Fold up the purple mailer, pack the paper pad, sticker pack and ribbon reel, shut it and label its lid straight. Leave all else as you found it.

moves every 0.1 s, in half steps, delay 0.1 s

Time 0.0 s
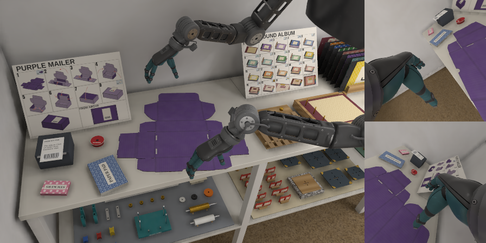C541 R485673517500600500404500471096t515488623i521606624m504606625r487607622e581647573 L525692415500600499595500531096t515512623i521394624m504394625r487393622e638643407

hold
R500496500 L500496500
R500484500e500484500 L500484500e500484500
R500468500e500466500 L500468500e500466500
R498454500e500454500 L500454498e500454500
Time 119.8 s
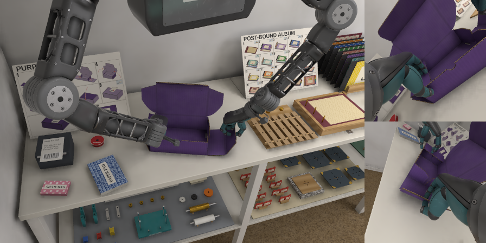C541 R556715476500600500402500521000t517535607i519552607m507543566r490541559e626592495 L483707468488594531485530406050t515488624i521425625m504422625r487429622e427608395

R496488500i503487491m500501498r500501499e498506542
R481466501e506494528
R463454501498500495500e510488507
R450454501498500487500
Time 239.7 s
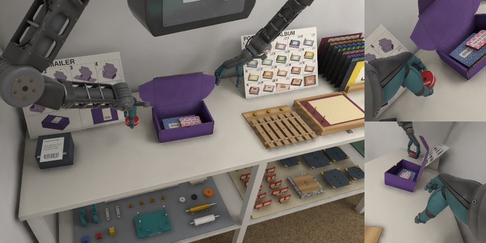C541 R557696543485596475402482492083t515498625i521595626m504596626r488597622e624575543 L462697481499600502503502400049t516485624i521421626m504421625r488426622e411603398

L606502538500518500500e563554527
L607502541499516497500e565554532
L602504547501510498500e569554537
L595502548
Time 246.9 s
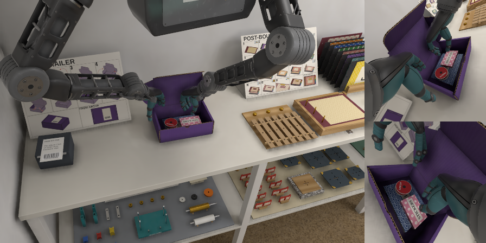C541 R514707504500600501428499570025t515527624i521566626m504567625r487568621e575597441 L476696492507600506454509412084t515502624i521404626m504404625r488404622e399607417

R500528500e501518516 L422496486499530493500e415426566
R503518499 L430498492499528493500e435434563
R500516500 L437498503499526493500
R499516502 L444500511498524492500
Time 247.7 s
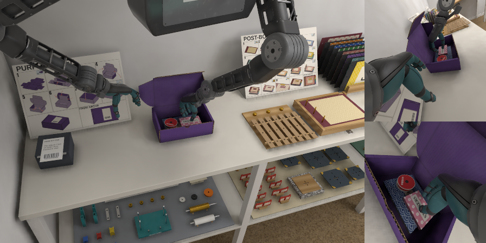C541 R513715505500600500429501571027t515525624i521566625m504568625r487567621e575602445 L449694495520598498422515440083t515502624i521404626m504404625r488404622e373581451

Rt501502500 L466506586490534490500e514506589
L506504578491526491500e525524572
L551504557494518494500e529534556
Rt501502500 L554502531e521524534
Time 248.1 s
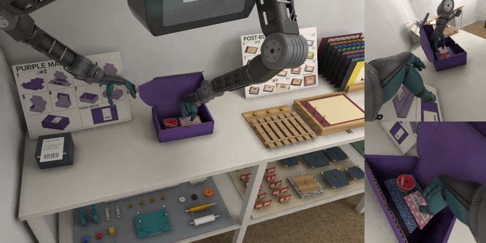C541 R513715505501600499429501571027t515525624i521567625m504568625r488567621e575602445 L447695510525596486412517457083t515502624i521404626m504404625r488404622e378585467

Le508510511
Rr500501501
Ri499502500
Rt501505500i500499500m500499500 L502500496
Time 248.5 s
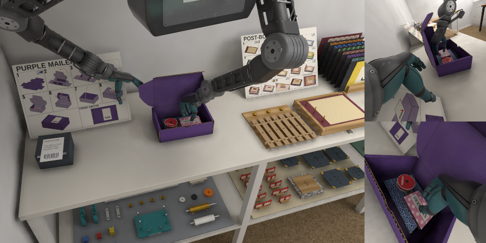C541 R513715505501600499429501571027t515526624i521567625m504568625r488568622e575602445 L452696513525596486411517458083t515502624i521404626m504404625r488404622e379587468

Rt501509498i500497499m500498499r500500499 L507500470504500500500e495504468
Rt501510498i500495499m500497499 L515500438509498500500e489508435
Rt500509498r500494500 L520502424515490501500
Rt500509498 L527502435521482502500
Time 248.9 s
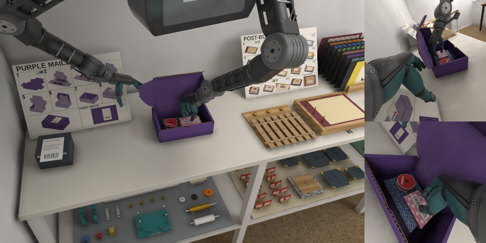C541 R514715505501600499429501571025t515526624i521568625m504566625r488568621e575602445 L453696507525596489411519458084t515502624i521404626m504404625r488404622e378587462

L534502448523478503500
L542502459523478503500i502499500
R501516498 L548502469522478505500
L557504474521478507500i503496499
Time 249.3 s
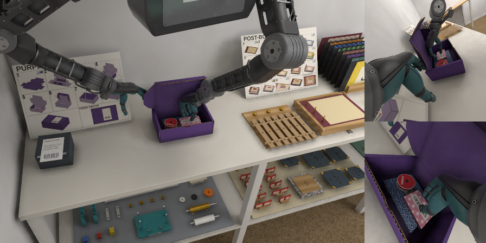C541 R514715505501600499429501571023t515528623i521567625m504565624r488562622e575602445 L459696497523597508418524449082t515502624i519408626m504404625r488404622e379592442

L564504482520476509500i503495499
L575506487519474512500i503494499
Rt501505500 L579508497518472514500i502495499
Rt501504500i500496499 L577510513519472515500i500499500m502495500
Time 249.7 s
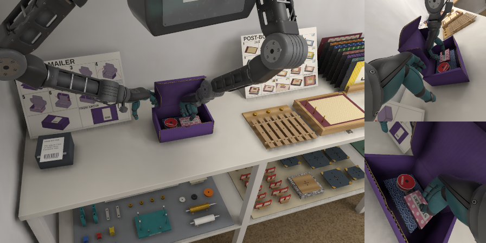C541 R513716505501600499429501571020t515531622i521567625m504565624r488562622e575602445 L473697494512596527428527436082t515502624i522403625m503408625r488404622e393604422

Rt500503500i500497499m500501500 L557512528518470517500i499501500m501495500e585556468
Rt500501500 L541508542514470516500i498502500r500498499e581550484
Rt500501501i500497500 L529506543510474515500i499502500m500499500r499496499
L514504530507486508500m500501500r499494499
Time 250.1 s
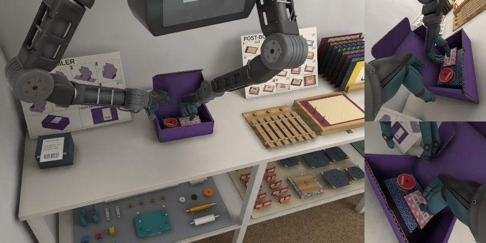C541 R513716505501600499429501571020t515531622i521568625m504565624r488562622e574602445 L483699500495592538440528425084t515502624i521404625m504403625r488407622e409614417

L503502511
Lr499493500
Rt500499501i500498500
Rt500497501i500499499m500501500 L495496493496502498500t500498500i500502500r499500500
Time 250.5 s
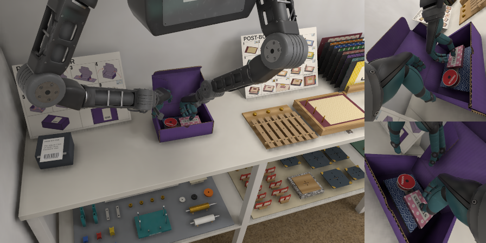C541 R513715505501600499429501571020t515532623i520567626m504566624r488562622e575602445 L484699502491591540442528423083t515502624i521404625m504404625r488406622e411615417

Rt500496502m500501501 L483484459491508491500t500493501i500505501m500501500r500501500
Ri501500500 L470470428484510483500t500486501i500508501m500504500
Rt499497501i500499500 L466454419480502478500t501481501i500511501m500506500r500501500
R504502493 L464442436482488479500t501485500m500505500
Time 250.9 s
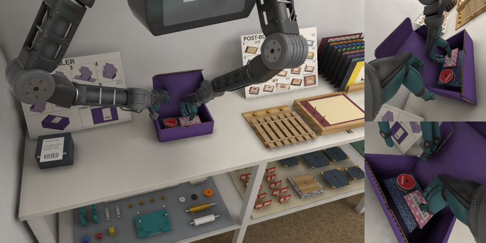C541 R513715505500600499429501571021t515531623i521568625m504567625r488562622e575602445 L480695491500594533441526424069t515493625i521410626m504406625r488407622e400605413

R507462488500500500500t500497501e529478488 L452438470487478482500t500509499i500496499m499500500
R509422478495500502500r500506500e559456484 L441438500495470484500
R520414463484498501500t500497501i500501500m500501500e585452498 L443436526500466487500
R534434445473496499500e605460524 L454436536503466490500
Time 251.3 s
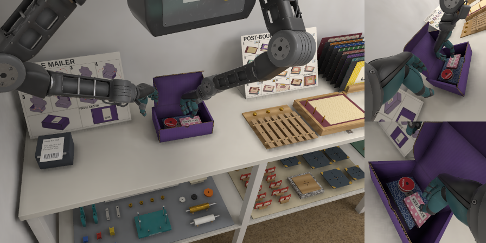C541 R514708503500600498429502571023t515529624i520567625m504567625r488563622e581598443 L471683486508596526455527415069t515493625i521411625m504408625r488407622e393596408

R552454440469494499500e620470552 L471434550503466495500
R569468451474488498500 L486432556504464497500
R585484477493480496500e602464563 L499430563503464499500
R592494501512474495500e607464588 L507432563503466499500
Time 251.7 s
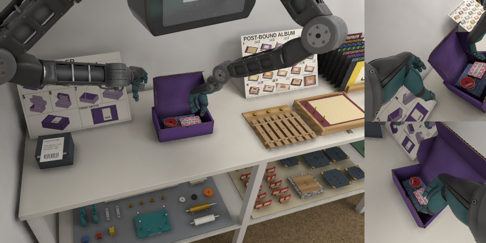C541 R525696491502598479426516565026t515527624i521568625m504568625r488568622e604590451 L464669496506595530480531407075t515498624i521408625m503408625r488407622e391592407

R598500516521472495500e612466623 L531440566502470501500
R597500522522472496500e601464642 L555454563502472501500
R594502527524470497500e577464641 L581472552500478500500
R583504535521468500500e557466636 L594488541497486501500
